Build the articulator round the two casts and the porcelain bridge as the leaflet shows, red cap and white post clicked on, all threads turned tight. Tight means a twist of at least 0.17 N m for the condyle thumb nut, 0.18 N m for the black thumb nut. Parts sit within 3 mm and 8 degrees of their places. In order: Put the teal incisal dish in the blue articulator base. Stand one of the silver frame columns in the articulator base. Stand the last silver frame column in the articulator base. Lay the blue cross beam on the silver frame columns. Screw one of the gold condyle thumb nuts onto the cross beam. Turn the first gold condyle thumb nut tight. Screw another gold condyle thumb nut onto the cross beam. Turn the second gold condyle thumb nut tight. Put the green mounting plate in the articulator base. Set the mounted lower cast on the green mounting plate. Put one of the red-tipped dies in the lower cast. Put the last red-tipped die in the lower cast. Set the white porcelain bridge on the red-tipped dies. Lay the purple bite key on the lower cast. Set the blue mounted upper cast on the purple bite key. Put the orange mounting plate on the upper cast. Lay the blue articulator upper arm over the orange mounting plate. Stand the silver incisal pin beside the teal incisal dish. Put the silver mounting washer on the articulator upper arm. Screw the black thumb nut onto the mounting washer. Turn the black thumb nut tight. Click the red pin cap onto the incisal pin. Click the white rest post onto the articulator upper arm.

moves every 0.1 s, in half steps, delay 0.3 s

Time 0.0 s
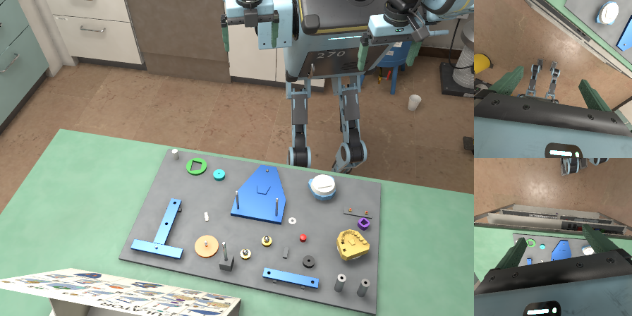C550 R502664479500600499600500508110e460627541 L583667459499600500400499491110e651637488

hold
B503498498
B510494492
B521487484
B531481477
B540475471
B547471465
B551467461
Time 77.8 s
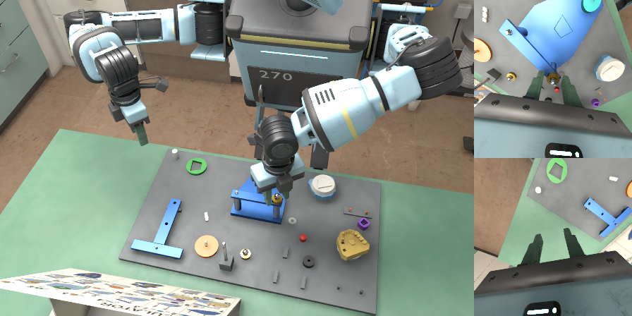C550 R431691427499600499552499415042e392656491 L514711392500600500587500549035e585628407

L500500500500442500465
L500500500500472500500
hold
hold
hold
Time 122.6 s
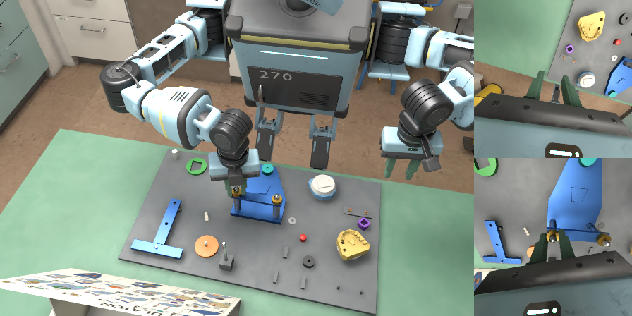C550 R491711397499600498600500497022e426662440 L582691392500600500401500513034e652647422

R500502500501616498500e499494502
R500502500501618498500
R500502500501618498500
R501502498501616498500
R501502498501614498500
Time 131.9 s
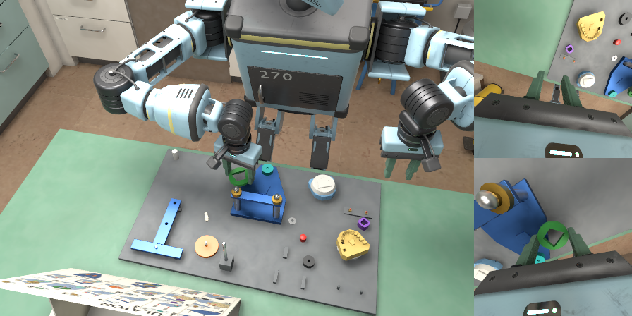C550 R494723417499600500415499552057e420667445 L582691392500600500401500513034e652647422

R528512486499532497500
R513512494501516498500
R505508497500506500500
hold
hold
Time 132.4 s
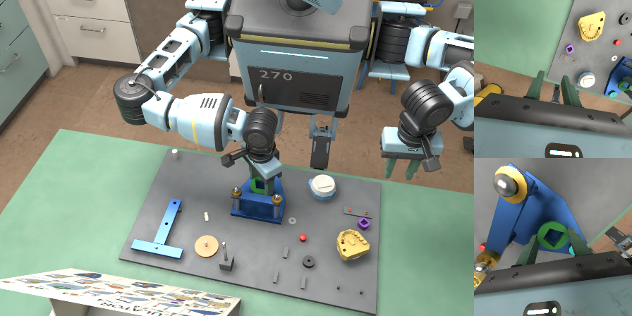C550 R506724411500600500447500585057e433668436 L582691392500600500401500513034e652647422

hold
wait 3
R500502500
R498506499499502502500
R498508499
R500508500
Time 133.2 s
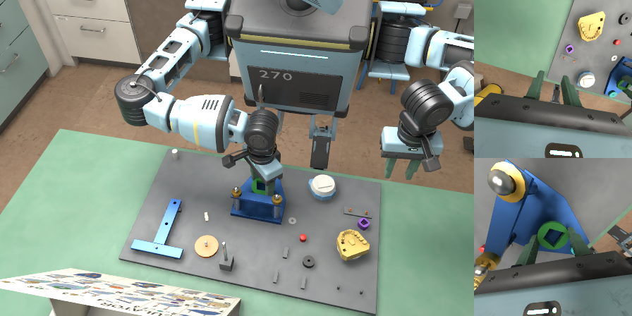C550 R507725411500600499448500586057e434669436 L582691392500600500401500513034e652647422

R500506500
R500506500
R500506500
R500506500
R500506500
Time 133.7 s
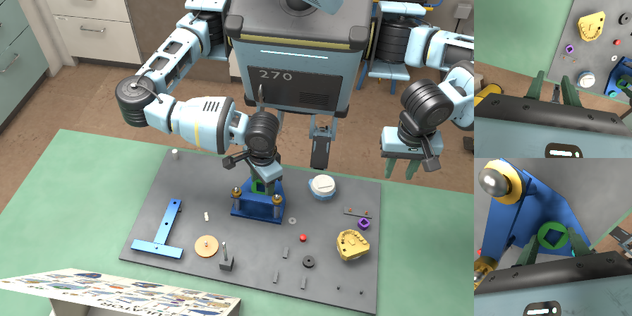C550 R506727410499600499449500586057e434669436 L582691392500600500401500513034e652647422

R500498500
hold
hold
hold
hold
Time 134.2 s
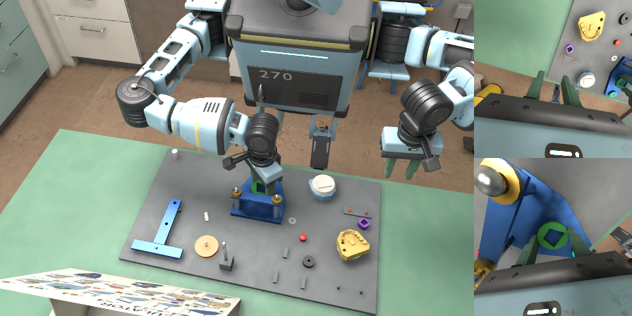C550 R507727411499600499449500586057e434670436 L582691392500600500401500513034e652647422

hold
hold
R499502497
hold
R501502498
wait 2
R500500500
R499500502
hold
R497500501
hold
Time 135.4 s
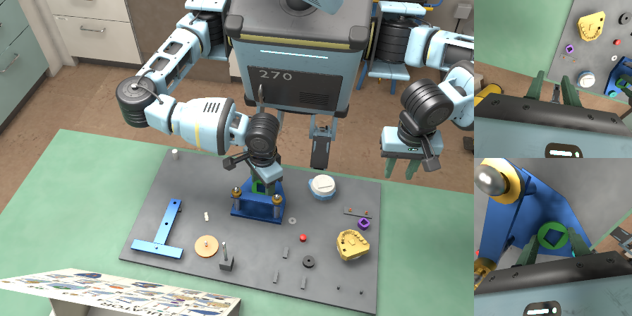C550 R507728411499600499449500586057e434670436 L582691392500600500401500513034e652647422

R498502499
hold
R499500497
R499500497
R500502500
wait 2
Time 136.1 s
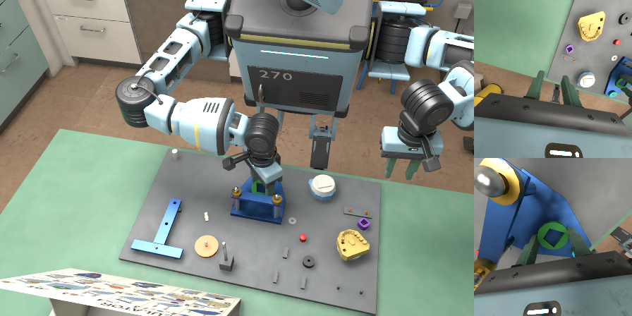C550 R507728411499600499449500586057e434670436 L582691392500600500401500513034e652647422

R500502500502500501510
hold
R500500500
R500492500 L497504497500490500500
R500484500 L491508490500478500540
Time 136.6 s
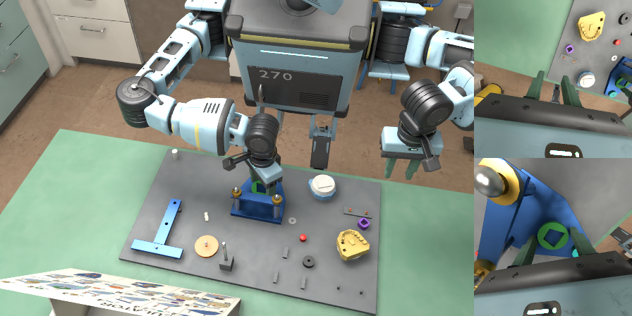C550 R507728411499600500449500586067e434670436 L582691392500600500401500513034e652647422

R491476501500496500500 L483518482500458500540
R478470503500492500500 L475528475500440500540
R455464508498484499500 L468534470500426500500e470500475
R434460514498476499500 L465534467500418500500e465496473
R416458518500468500500 L465536465500414500500e465498473
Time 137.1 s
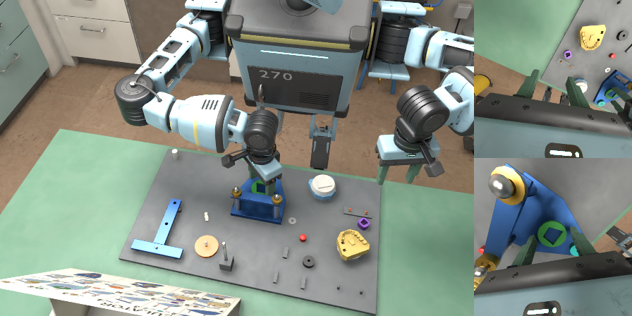C550 R505724411499600500448499585067e434669436 L579694389500600500401500490061e651647420

R409460520502466501500 L465536465498414499500e465500473
R404460520502464501500 L465536465498414499500e462502474
R402460522500464500500 L465536465499416502500e460508474
R402458522500464500500 L465536465499414502500e463508477
R402460522500464500500 L465538465498414499500e461504478
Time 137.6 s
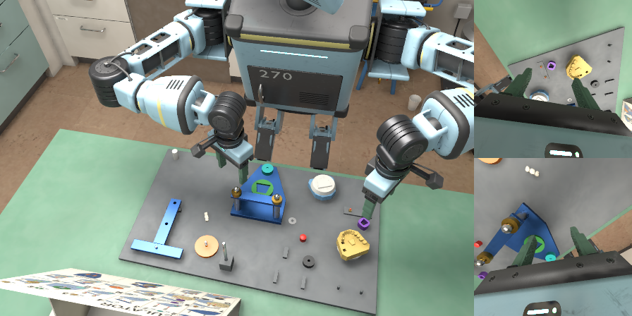C550 R485714415499600499428500569067e418663447 L570704380500600500436500423080e641647413

R402456520500464500500 L467534466498418499500
R402460520502464501500 L470534471500424500500
R402460520502464501500 L476526477499440502500
R404460520500464500500 L484514484497462501500
R409462520499466502500 L492506491498480499500
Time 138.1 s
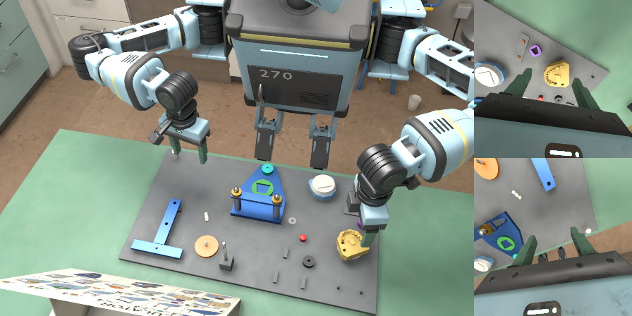C550 R459702421500600499409500541067e401659468 L561713371500600500508500400080e630649406

R418466519499468502500
R439474513500476500500 L500502500
R459482509500484500500
R480490504
hold
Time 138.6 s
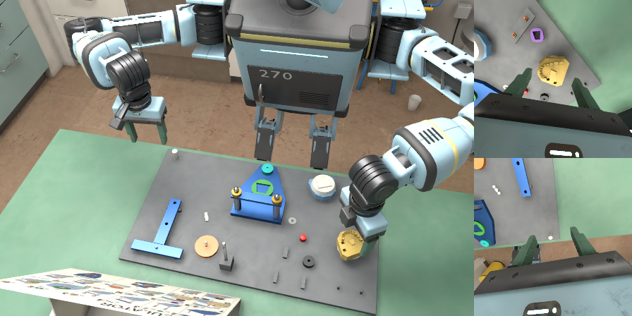C550 R435692426500600499401500511067e393659486 L557716368500600499534500406080e625650404

R498500499
hold
hold
L500508500
L499522502
L499538502502500501500
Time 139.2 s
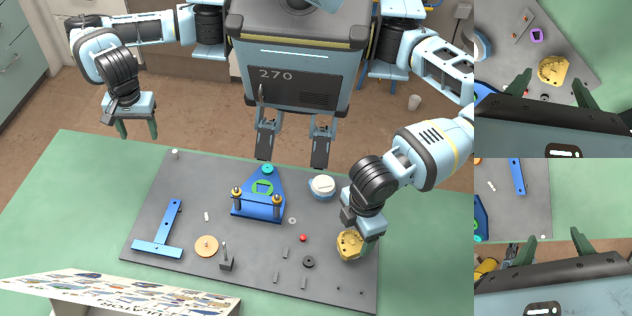C550 R431690427499600499400500506067e392659490 L558716368500600499533499406080e625650404

L499546502
L500538500
L500524500
L500510500
hold
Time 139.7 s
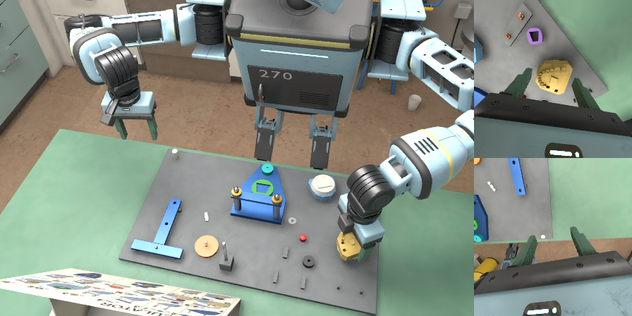C550 R431691427499600499400499506067e392659490 L557725368500600500533500406080e625654403

hold
L500500500500500500476
hold
hold
hold
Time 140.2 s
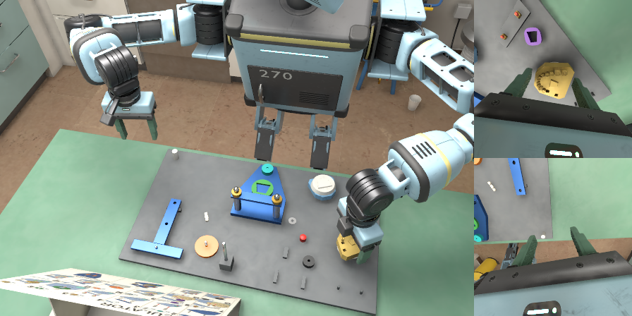C550 R431691427499600499400499506067e392659490 L557727368500600500533500406079e625656403

hold
L500500500500500500493
L500500500500500500504
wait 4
L500496500
L497492501
L489480507500504500500e496484501
L480468516500506500500e490478499
Re500494500 L464454530500512500500e484474499
L450444542500516500500e475468498
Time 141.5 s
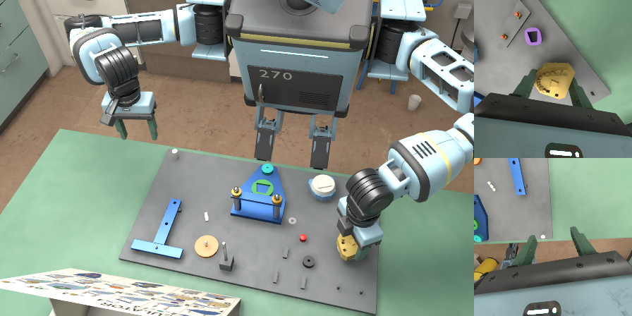C550 R431691427499600499400499506067e392659490 L557726368500600500533500406062e625655403

R500498500 L439434549499520502500
L435438556500520500500
L429436558500522500500
L429438558500522500500
L429446558500522500500
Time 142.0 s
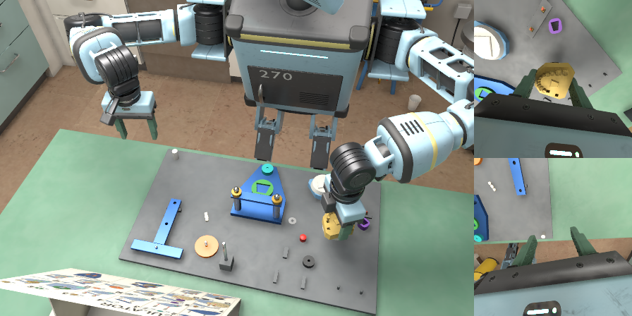C550 R431690427499600499400499506067e392658490 L547714377499600500521500402062e620648402

L429454560500524500500
L423472565502524501500e432474502
L421488566500526500500
L424512563500524500500
L432532557499522502500
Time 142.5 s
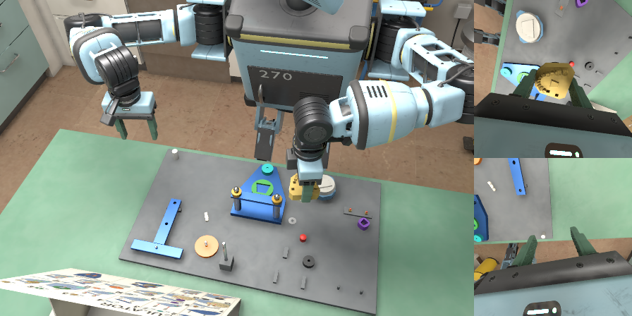C550 R431691427499600499400499506067e392658490 L528699393500600500500500400062e605640402

L449556544502516501500
L464570530502512501500
L480572514
L494564506499502502500
L499546502
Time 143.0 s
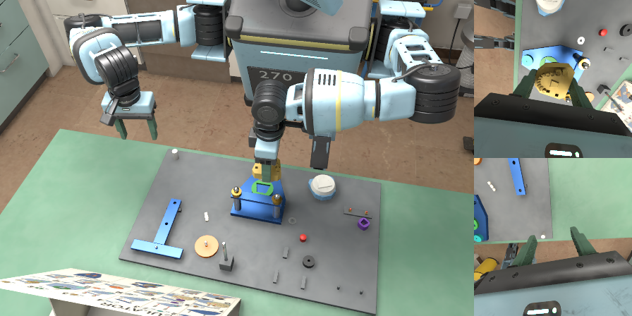C550 R431690427499600499400499506067e392659490 L509704409500600500480500402062e586640402

L499528502
L500514500
hold
hold
hold
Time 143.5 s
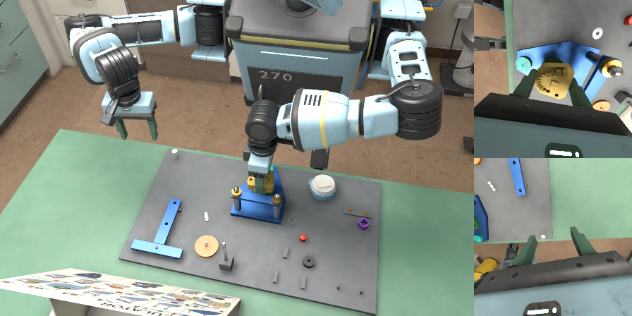C550 R431690427499600499400499506067e392659490 L507719411499600500477500403062e582648400

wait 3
L502502501
L503506503501500498500
L503508505
L501506503
L500506500
L500504500
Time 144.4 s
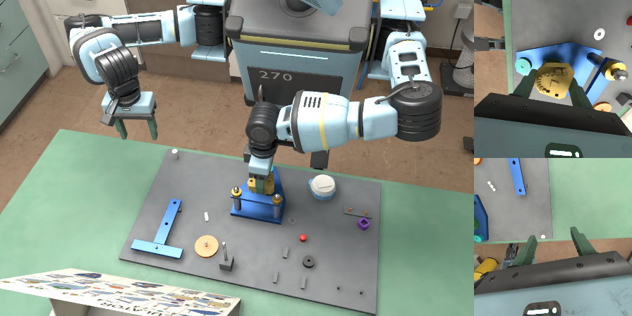C550 R431691427499600499400499506067e392659490 L507720411500600500477500403062e582649400

L500504500
hold
L500502500
L502502501
L502502501498502499500
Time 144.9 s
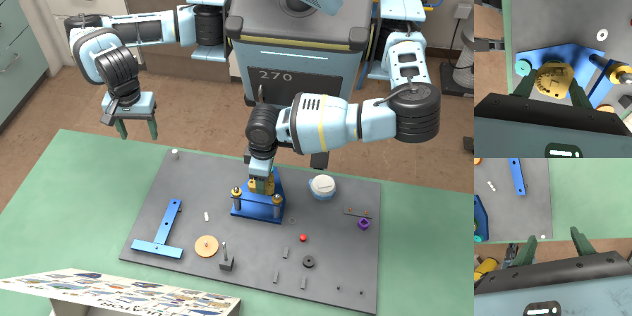C550 R431691427499600499400499506067e392659490 L507722412500600501477500403062e582650400

hold
L500500500500500500500
hold
hold
L500500500500500500510
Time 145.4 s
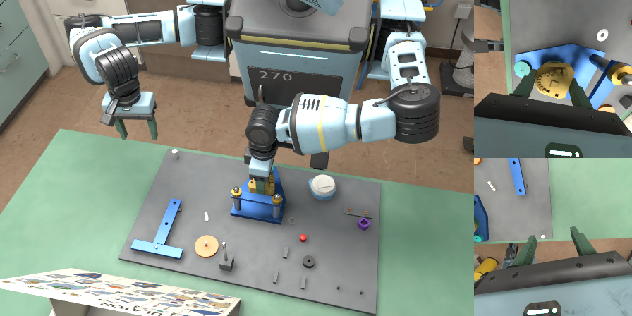C550 R431691427499600499400499506067e392659490 L507723412500600500477500403062e582650400

L500500500500500500508
hold
L500496500
L500488500e499486504
L500474500
L500460500
